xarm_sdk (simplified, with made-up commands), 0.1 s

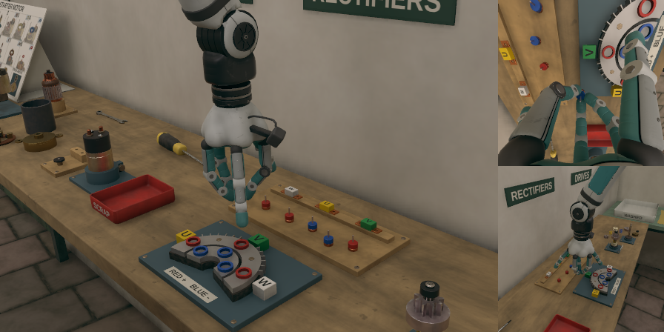R 554 49 905, 1 0 -100, -64 77 0, 11, tips 0 -13 147, 97 -31 142, 8 11 146, -8 12 147, -96 -31 142. Camera 98 -645 1309, 52 76 -40, 81 -59 -5
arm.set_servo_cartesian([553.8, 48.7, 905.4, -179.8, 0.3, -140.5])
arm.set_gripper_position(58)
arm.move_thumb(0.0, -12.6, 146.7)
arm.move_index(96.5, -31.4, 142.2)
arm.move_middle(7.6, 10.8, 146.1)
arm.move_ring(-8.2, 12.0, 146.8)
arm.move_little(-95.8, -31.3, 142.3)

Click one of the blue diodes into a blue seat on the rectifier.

arm.set_servo_cartesian([515.6, 15.4, 904.5, -179.7, 0.2, -143.0])
arm.set_gripper_position(0)
arm.move_thumb(0.0, -3.8, 141.8)
arm.move_index(98.5, -31.4, 141.2)
arm.move_middle(4.0, 5.3, 143.1)
arm.move_ring(-3.2, 4.0, 141.8)
arm.move_little(-93.8, -30.3, 143.3)
